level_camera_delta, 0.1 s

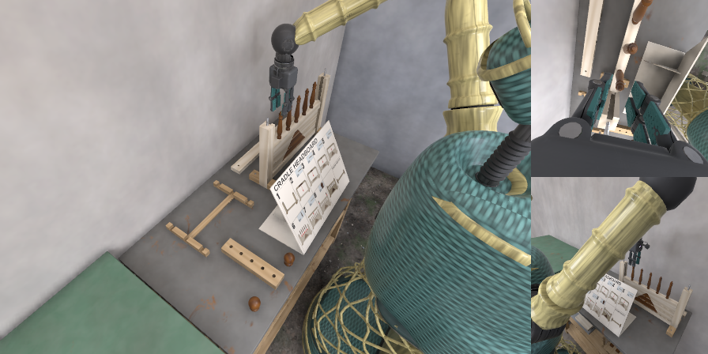R 66 574 875, 0 100 0, 82 0 -57, 34. Base. Camera 919, 1 74 68, 100 -2 0

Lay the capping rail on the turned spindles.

R498497504500499500500 B500500500
